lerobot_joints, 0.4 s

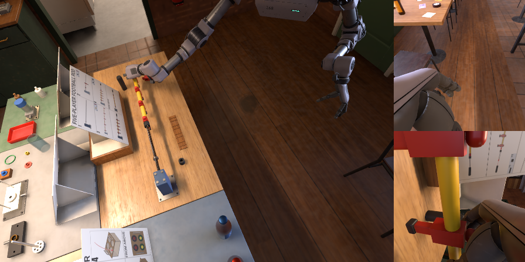R joints 33 33 35 -41 -59 30, 457 -768 966, -53 -60 -59, 71 -70 7, 39, tips 15 20 124, 23 73 126, 5 74 125, -11 40 64, -27 39 56. L joints -36 23 135 0 -74 98, 301 345 915, 29 -42 -86, -35 -88 31, 96, tips 15 12 123, 26 -105 124, 5 -106 125, -16 -106 122, -40 -102 103. Torso joints 536. Base. Camera 1223 150 1873, -47 -33 -82, -42 90 -11
{"right_j1.pos": 33.4, "right_j2.pos": 32.9, "right_j3.pos": 35.4, "right_j4.pos": -40.6, "right_j5.pos": -59.3, "right_j6.pos": 29.5, "right_grip.pos": 40, "right_thumb_x.pos": 14.8, "right_thumb_y.pos": 19.7, "right_thumb_z.pos": 124.4, "right_index_x.pos": 22.8, "right_index_y.pos": 73.4, "right_index_z.pos": 125.8, "right_middle_x.pos": 5.0, "right_middle_y.pos": 73.6, "right_middle_z.pos": 125.1, "right_ring_x.pos": -11.4, "right_ring_y.pos": 40.0, "right_ring_z.pos": 63.5, "right_little_x.pos": -27.3, "right_little_y.pos": 38.6, "right_little_z.pos": 56.3, "left_j1.pos": -35.7, "left_j2.pos": 22.9, "left_j3.pos": 134.7, "left_j4.pos": -0.2, "left_j5.pos": -74.1, "left_j6.pos": 97.8, "left_grip.pos": 100, "left_thumb_x.pos": 15.0, "left_thumb_y.pos": 12.0, "left_thumb_z.pos": 123.1, "left_index_x.pos": 25.9, "left_index_y.pos": -105.5, "left_index_z.pos": 124.4, "left_middle_x.pos": 5.0, "left_middle_y.pos": -106.2, "left_middle_z.pos": 125.3, "left_ring_x.pos": -16.1, "left_ring_y.pos": -106.4, "left_ring_z.pos": 121.7, "left_little_x.pos": -39.7, "left_little_y.pos": -102.1, "left_little_z.pos": 103.2, "t1.pos": 536.1, "forward.pos": 0.0, "left.pos": 0.0, "turn_left.pos": 0.0}

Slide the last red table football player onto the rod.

{"right_j1.pos": 32.3, "right_j2.pos": 33.7, "right_j3.pos": 38.9, "right_j4.pos": -38.7, "right_j5.pos": -61.1, "right_j6.pos": 27.5, "right_grip.pos": 40, "right_thumb_x.pos": 15.4, "right_thumb_y.pos": 20.1, "right_thumb_z.pos": 124.4, "right_index_x.pos": 23.0, "right_index_y.pos": 73.6, "right_index_z.pos": 125.8, "right_middle_x.pos": 5.0, "right_middle_y.pos": 73.4, "right_middle_z.pos": 125.1, "right_ring_x.pos": -11.4, "right_ring_y.pos": 39.8, "right_ring_z.pos": 65.9, "right_little_x.pos": -27.4, "right_little_y.pos": 37.8, "right_little_z.pos": 59.4, "left_j1.pos": -35.7, "left_j2.pos": 22.8, "left_j3.pos": 134.7, "left_j4.pos": -0.3, "left_j5.pos": -74.1, "left_j6.pos": 97.7, "left_grip.pos": 100, "left_thumb_x.pos": 15.0, "left_thumb_y.pos": 11.9, "left_thumb_z.pos": 123.1, "left_index_x.pos": 25.9, "left_index_y.pos": -105.4, "left_index_z.pos": 124.4, "left_middle_x.pos": 5.0, "left_middle_y.pos": -106.2, "left_middle_z.pos": 125.3, "left_ring_x.pos": -16.1, "left_ring_y.pos": -106.4, "left_ring_z.pos": 121.7, "left_little_x.pos": -39.7, "left_little_y.pos": -102.0, "left_little_z.pos": 103.2, "t1.pos": 536.2, "forward.pos": 0.0, "left.pos": 0.0, "turn_left.pos": 0.0}
